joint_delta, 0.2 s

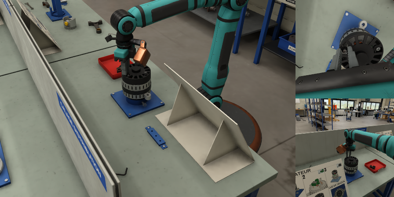R joints -11 -11 108 0 83 -131, 537 91 186, 1 0 -100, -62 -79 -1, 17. Base. Camera 765 1186 894, -23 -76 -61, -96 29 -1

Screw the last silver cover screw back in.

R502502498502505403483 B500500500
